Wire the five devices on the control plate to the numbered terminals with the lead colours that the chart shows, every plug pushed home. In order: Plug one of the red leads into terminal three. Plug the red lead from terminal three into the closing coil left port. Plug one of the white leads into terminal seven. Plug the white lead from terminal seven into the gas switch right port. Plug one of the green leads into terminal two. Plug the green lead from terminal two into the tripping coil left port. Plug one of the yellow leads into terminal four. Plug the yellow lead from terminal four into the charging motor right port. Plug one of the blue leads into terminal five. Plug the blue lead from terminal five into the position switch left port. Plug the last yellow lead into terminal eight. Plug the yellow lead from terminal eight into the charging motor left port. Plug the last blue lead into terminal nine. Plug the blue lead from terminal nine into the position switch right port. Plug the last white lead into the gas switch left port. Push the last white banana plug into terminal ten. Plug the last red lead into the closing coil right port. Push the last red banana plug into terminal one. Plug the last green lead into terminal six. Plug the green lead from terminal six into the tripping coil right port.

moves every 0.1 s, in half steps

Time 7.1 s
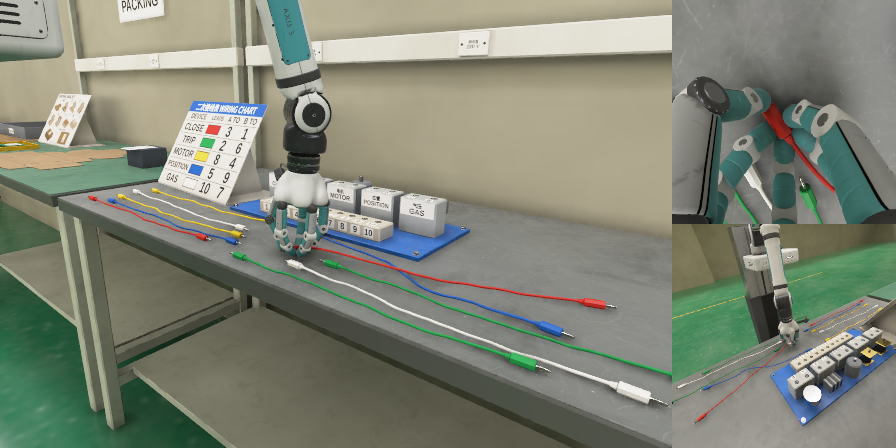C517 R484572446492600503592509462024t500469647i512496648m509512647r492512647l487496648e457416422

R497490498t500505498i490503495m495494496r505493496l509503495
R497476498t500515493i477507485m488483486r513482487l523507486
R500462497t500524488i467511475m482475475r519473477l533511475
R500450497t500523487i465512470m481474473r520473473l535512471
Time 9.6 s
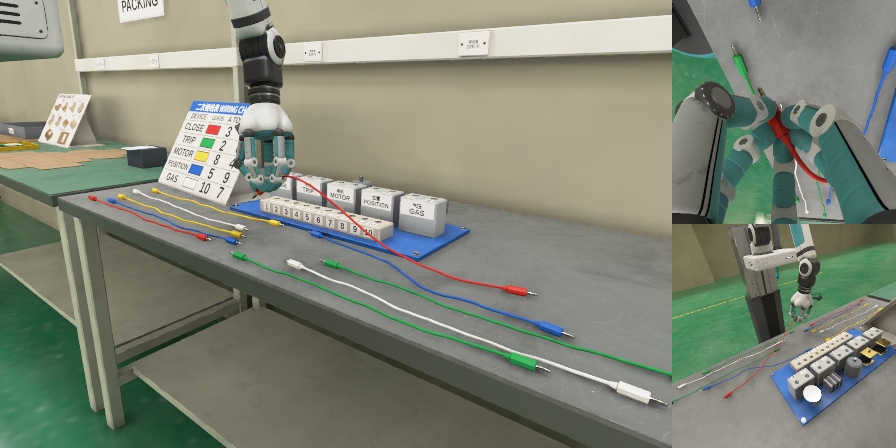C517 R470543456509596475597486480013t500476645i510496647m506507645r494508645l489496647e434394430

R498486582487482471500
R500488579490484469500
R503490576494486467500
R504492574497488466500
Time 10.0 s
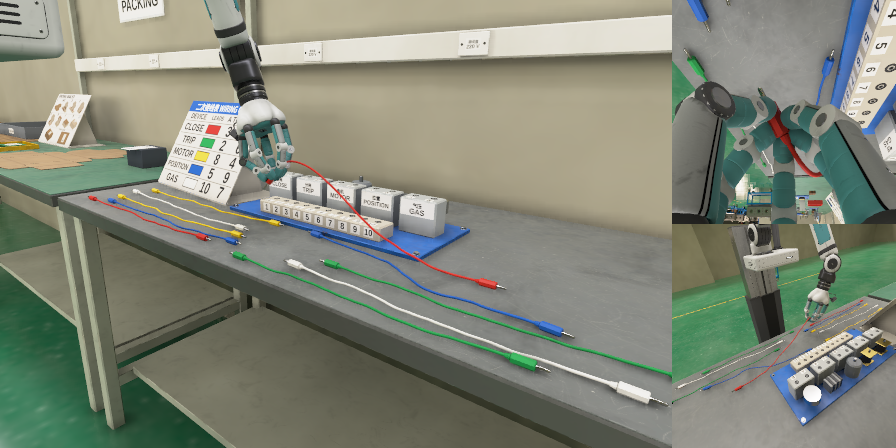C517 R471541473534589471592462492013t500476645i510496647m506507645r494508645l489496646e424399441

R506494573500488466500
R508496572503490465500
R509498570506492465500
R508502567508492464500
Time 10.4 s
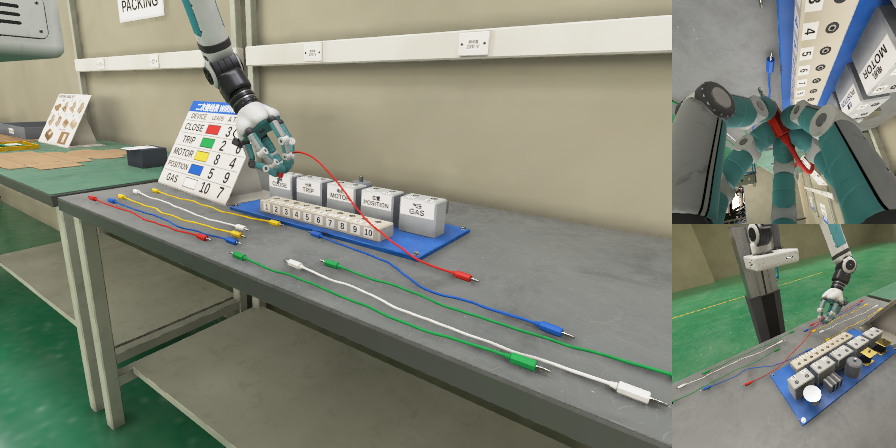C517 R473540489558578475580440497013t500476645i510496647m506507645r494508645l489496646e417406449

R510508566511490464500
R512516563513492465500
R514524556514492466500
R511538543511492474500
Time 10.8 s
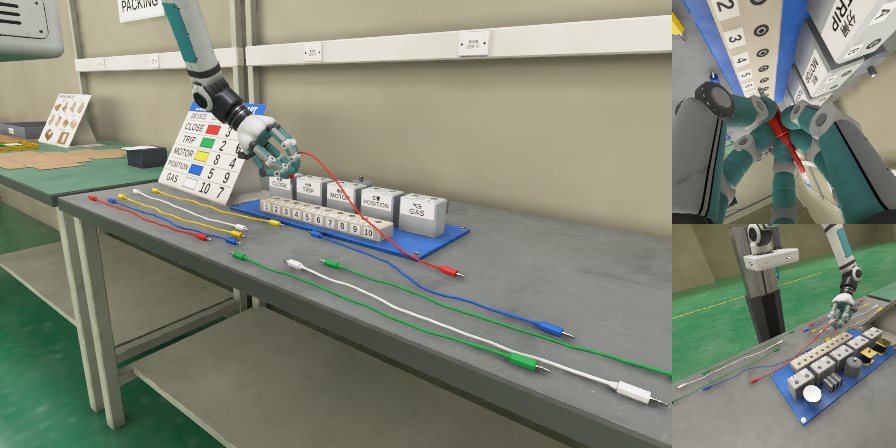C517 R476544503576563486563422495013t500476645i510496647m506507645r494508645l489496647e412418456

R510546527508494481500
R506544512
R503534502
R501518496
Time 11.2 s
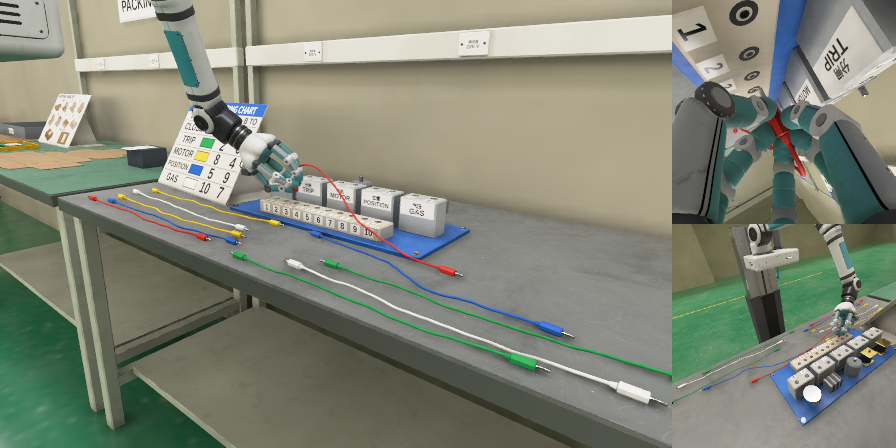C517 R477553507580559488558419494013t500476645i510496647m506507645r494508645l489496646e412430460

hold
hold
hold
R501498498
hold
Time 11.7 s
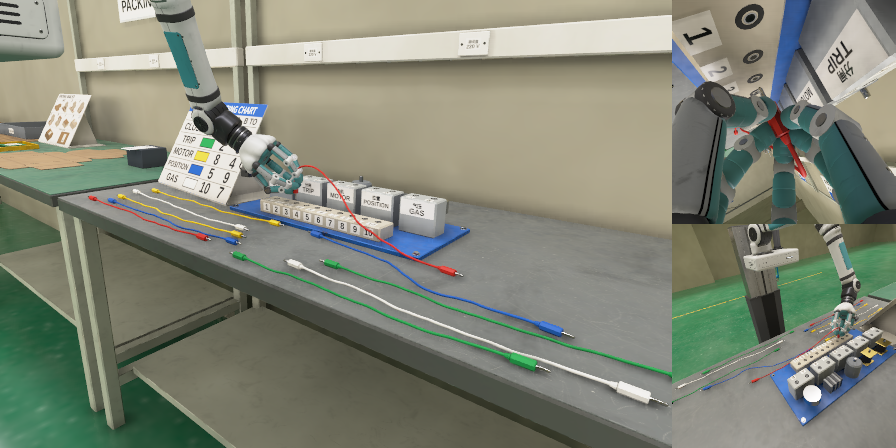C517 R477553506580559489558419494013t500476645i510496647m506507645r494508645l489496646e412431460

R501502496
R501506496501502498500
R501510498
R501510498
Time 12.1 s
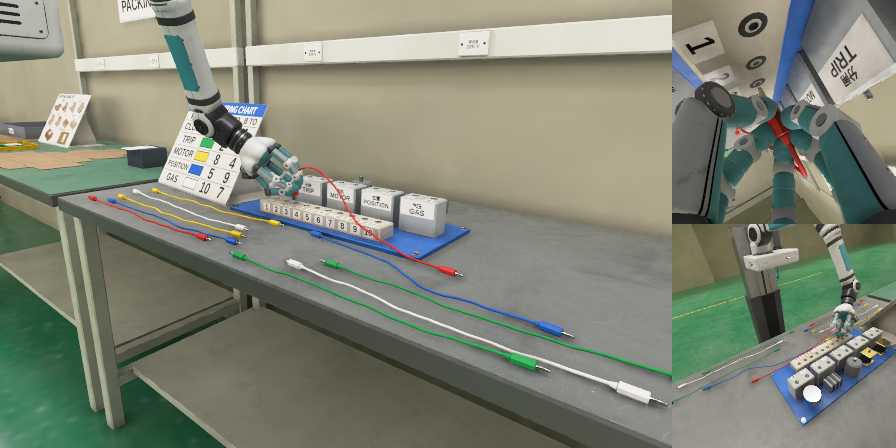C517 R477555506580558488558419493013t500476645i510496647m506507645r494508645l489496646e412432460

R500510497
R501510496
R501506498
R501504498
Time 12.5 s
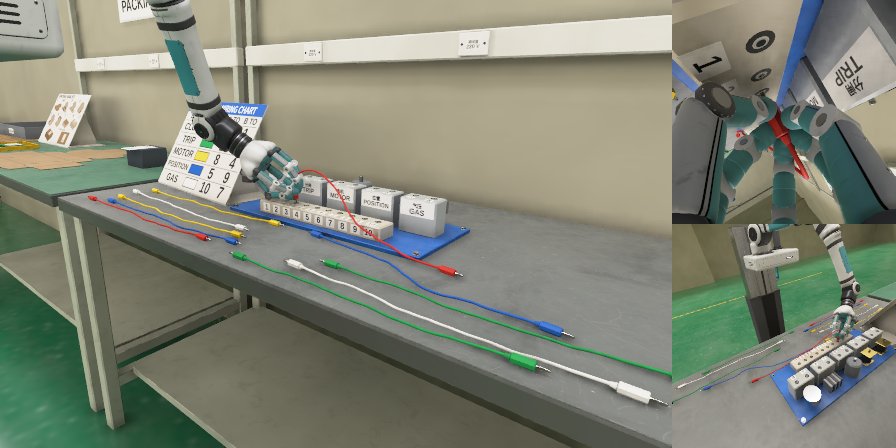C517 R477556506581558488558419493013t500477645i510496647m506507645r494508645l489496646e412434460

hold
hold
hold
hold
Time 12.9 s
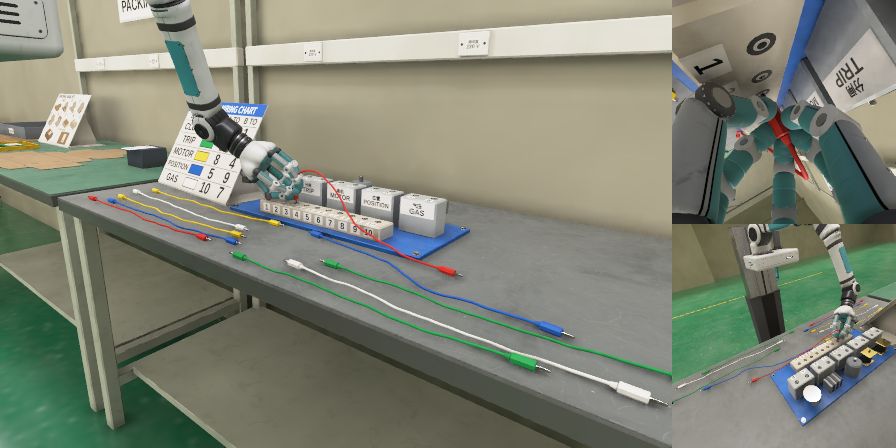C517 R477557506581558488558419493013t500477645i510496647m507508645r494508645l489496646e412435460

hold
R500506497500500503500
R500508497503500510500
R501506496504500522500
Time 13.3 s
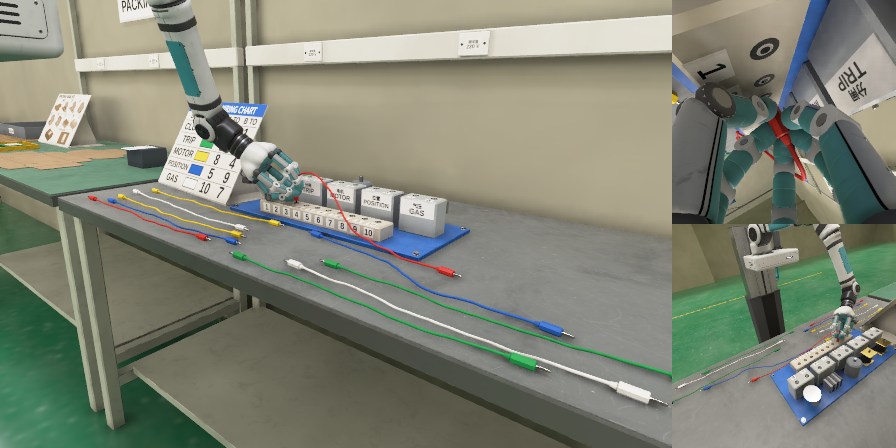C517 R477558506579560488560420493013t500477645i510496647m507508645r494509645l489496646e413434460

R501500496506500533500
R501500496507500539500
R501500496505500541500
R502502497505500541500
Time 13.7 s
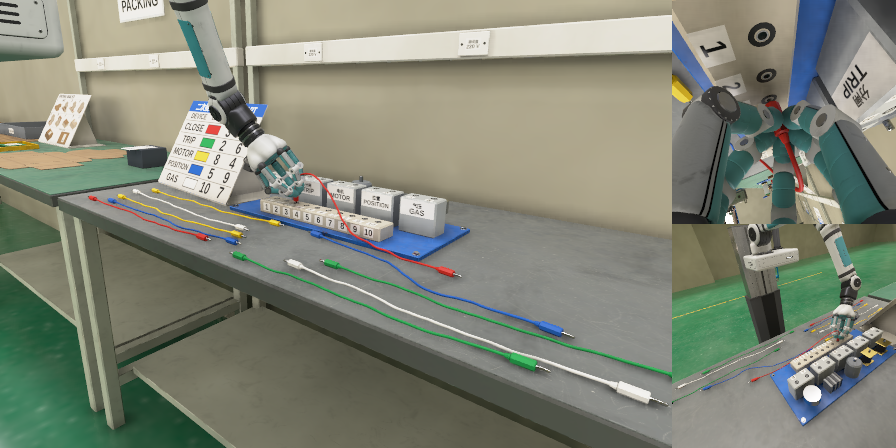C517 R477558506561578491578438490007t500485640i510496647m506507644r494508645l489497647e418425456

R502504497505500538500t500510494i465512470m481476475r519474475l535511471
R498510496t500509494m481476476
R498516496502500501500l535510472
R496524495500498493500m482476476
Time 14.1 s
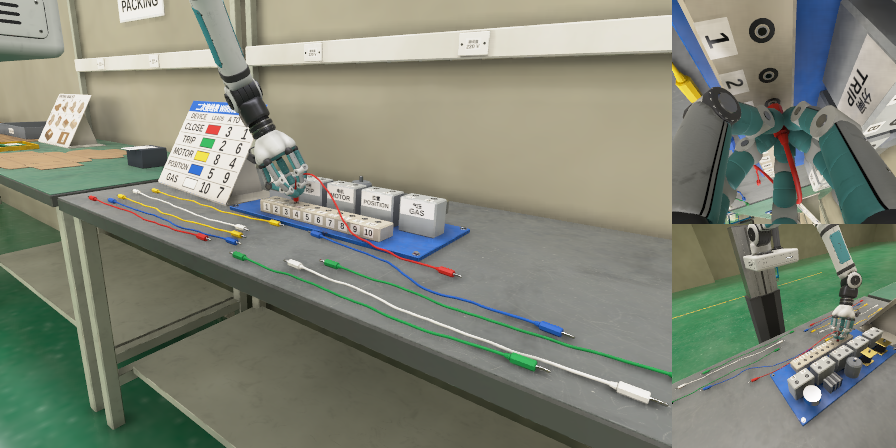C517 R478558506550586493586450489006t500486640i510497647m506507644r495508645l489498646e422423454

R496526495499500494500
R498520496
hold
hold
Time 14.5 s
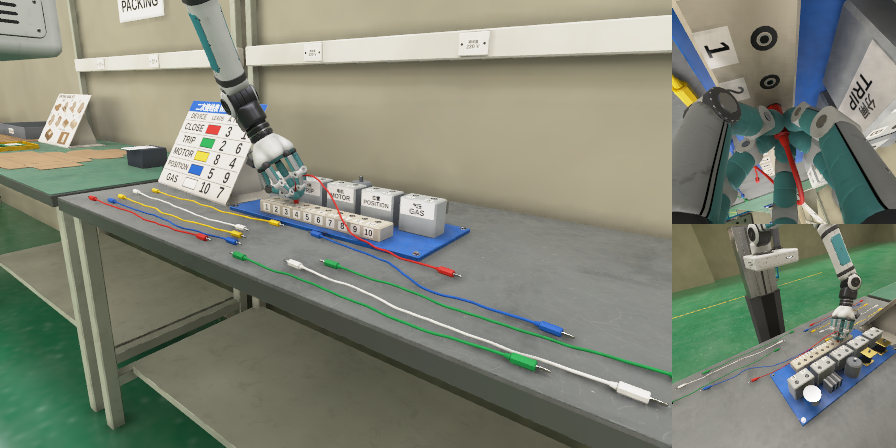C517 R478560506552585492584447489006t500487639i509497647m505507644r495509645l488499646e421425455

R501508496t500504498i481506488m490487490r510485489l520504488
R502500497t500499500i499500500m499500500r501500500l501500500
R502498497i501500500m500501500r500501500l500500499
Rm500500499r500500499l500500499
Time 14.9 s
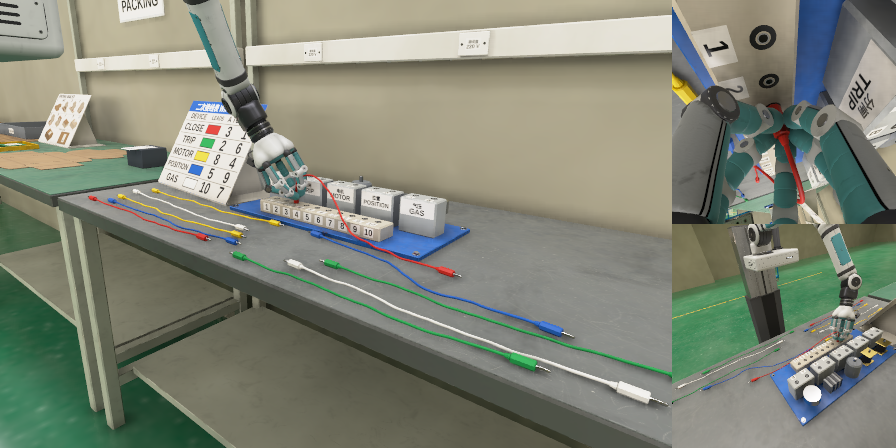C517 R478559506552585492585448489010t500485640i511496648m507509645r494511646l486498647e422424455

R500498497
R500494497
R497488498t500499500
R493478500t500498500i500500499m500500499r500499499l501500499
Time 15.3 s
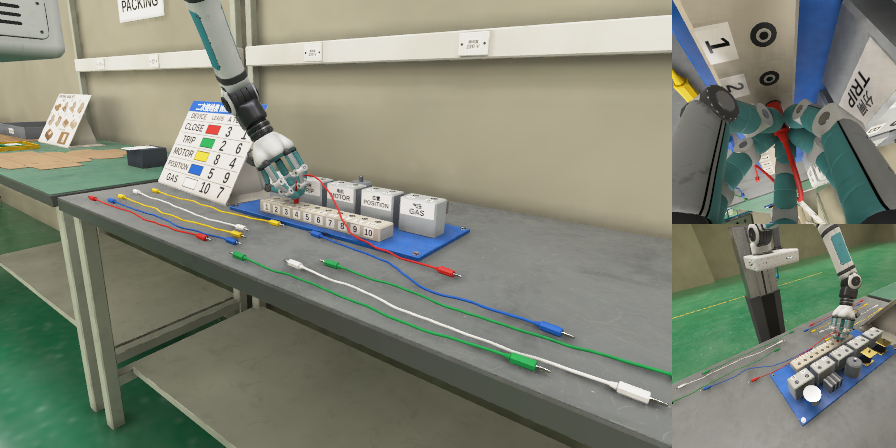C517 R477558506552585492585448489010t500485639i512496648m507509645r494511646l486498647e421423455

R487464501t500493501i504499499m503504500r497503499l496498499
R483456500499498502500t500488504i509497499m507510501r493508500l491495499
R485452494490486503500t500488506i512496500m508511502r491511501l488494500
R491452489484474506500t500491505i511496501m506509502r492511501
